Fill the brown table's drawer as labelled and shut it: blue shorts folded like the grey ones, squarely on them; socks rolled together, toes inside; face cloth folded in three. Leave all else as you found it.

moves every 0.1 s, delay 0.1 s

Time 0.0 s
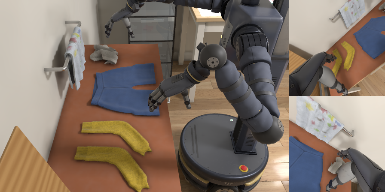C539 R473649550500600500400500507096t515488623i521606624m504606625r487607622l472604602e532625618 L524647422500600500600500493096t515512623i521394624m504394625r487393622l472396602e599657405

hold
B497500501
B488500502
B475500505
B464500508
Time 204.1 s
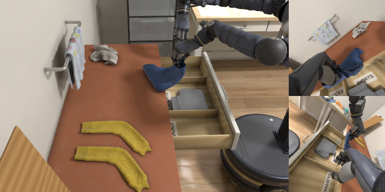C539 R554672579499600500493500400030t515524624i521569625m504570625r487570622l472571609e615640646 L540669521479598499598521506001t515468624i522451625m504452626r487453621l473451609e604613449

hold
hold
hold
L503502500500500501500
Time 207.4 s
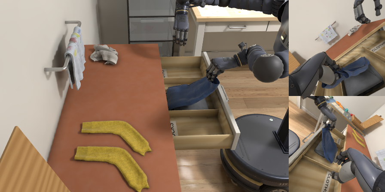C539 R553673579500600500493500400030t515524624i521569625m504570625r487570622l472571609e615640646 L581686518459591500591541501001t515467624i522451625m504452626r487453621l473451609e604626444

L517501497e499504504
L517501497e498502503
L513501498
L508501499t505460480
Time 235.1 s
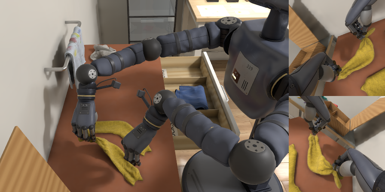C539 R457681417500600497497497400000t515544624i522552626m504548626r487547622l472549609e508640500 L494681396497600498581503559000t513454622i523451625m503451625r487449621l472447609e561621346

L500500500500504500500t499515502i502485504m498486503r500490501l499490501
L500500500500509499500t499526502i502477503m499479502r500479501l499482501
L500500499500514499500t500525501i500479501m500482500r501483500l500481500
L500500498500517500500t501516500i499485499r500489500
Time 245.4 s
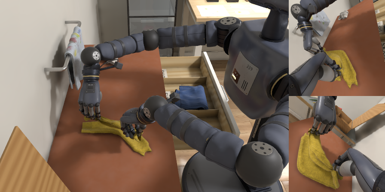C539 R458679444500600497503497400000t515544624i522552626m504548626r487547622l472549609e508642525 L497679424500600501567501425000t513460624i522450626m505449626r487453622l472451609e563620344

R501503511500499500500 L503504512
R501501505 L502502506
hold
hold
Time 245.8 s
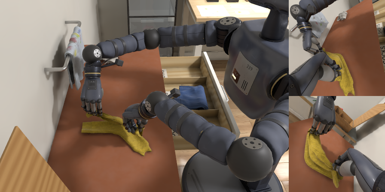C539 R458680449500600496504496400000t515544624i522552626m504548626r487547622l472549609e509644530 L498681430500600501567501425000t513460624i522450626m505449626r487453622l472451609e560620347

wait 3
R500500499
hold
L500500500
hold
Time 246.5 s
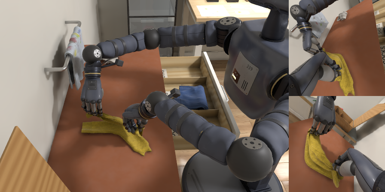C539 R458680449501600497504497400000t515544624i522552626m504548626r487547622l472549609e509644530 L497681430500600501567501426000t513460624i522450626m505449626r487453622l472451609e560620347

hold
R500502500 L500502500
R500505500 L500505500
R500510500 L500509500500499500500e499500501
R500513499 L500511499
R501515499500501501500 L500513499500500501500
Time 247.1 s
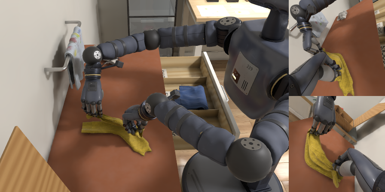C539 R458682449500600497504497400000t515544624i522552626m504548626r487547622l472549609e509645530 L497683430500600501567501426000t513460624i522450626m505449626r487453622l472451609e559621347

R500514499 L500514499
R499514499 L500514497
R499513497 L498513496
R498512494 L497512494
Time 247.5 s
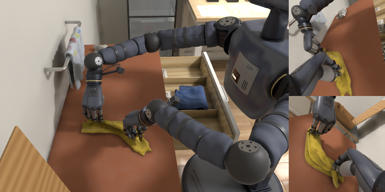C539 R458689448500600497503497400000t515544624i522552626m504548626r487547622l472549609e510648529 L497689429499600501567502426000t513460624i522450626m505449626r487453622l472451609e559624347

R496511493 L496511493
R496509494 L496508493
R498505495 L498505495
hold
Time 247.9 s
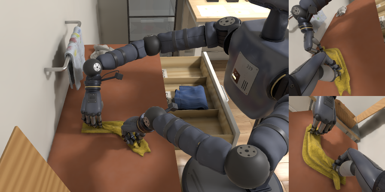C539 R457694446500600497503497400000t515544624i522552626m504548626r487547622l472549609e510650526 L496694426499600501567502426000t513460624i522450626m505449626r487453622l472451609e560626346

hold
R500500500
hold
Rt505538477 Lt507460477m500513493
Rt503525487i498487495m501496496r499507501l499506501 Lt505472486i498514493m500505496r499493501l498493501
Rt501499498i499504499m500513501r499516501l498515501 Lt503498497i499493500m498488500r499482502l498484502
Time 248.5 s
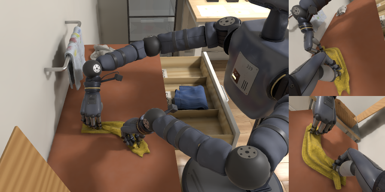C539 R457694445500600497503497400000t515544624i522552626m504548626r487547622l472549609e510650525 L496694426499600501567502426000t513460624i522450626m505449626r487453622l472451609e560627346

Rt499479501i499516499m500521499r500524500l500521500 Lt501518500i500480501m498480500r498472502l499477501
Rt499474501i499520500r500518499 Lt502523501i499477500m499482500r500480499l502479499
Rt500475501i499519499m500515499r501511499 Lt501524501i499479498m500485499r501490498
Rt500490500i500509500m500507500r501505499l501507499 L501500500t500510500i499491499m500493499r502496498l501493499
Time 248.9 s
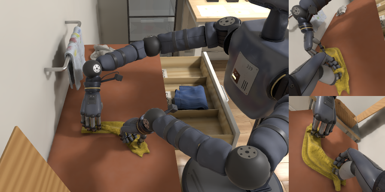C539 R457694445500600497503497400027t515526624i521568626m504567625r487569622l472570610e510650525 L496694426499600501567502426030t515476624i521430626m504430626r486427623l472427610e560627346

Rt500498500i500502499 Lt500502500i500498500
Rt500502500i500499500 Ll500499500
hold
Ri500499500
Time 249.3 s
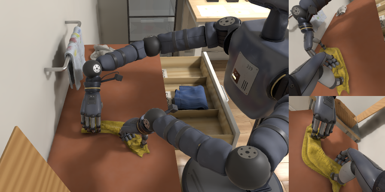C539 R457694445500600497503497400037t515521624i521573625m504572625r488573621l472575609e510650525 L496694426499600501567502426041t515481624i521425626m504425625r488425621l472423609e560627346

L501500499
L501500498
L502500497
L502500498
L502500498
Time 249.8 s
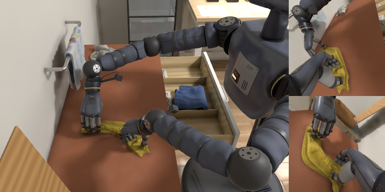C539 R457694445500600497503497400036t515521624i521572625m504572625r488573621l472575609e510650525 L496694425499600501567502426041t515481624i521426626m504425625r488425621l472423609e561627346

L503500498
L503500497
L502499497
L502499498
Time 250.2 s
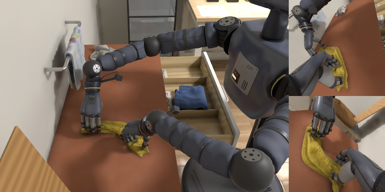C539 R457694445500600497503497400036t515521624i521572625m504572625r488573621l472575609e510650525 L497694424499600501567502426041t515481624i521426626m504425625r488425621l472423609e562627345

L502500498
L502500498
L502500498
hold
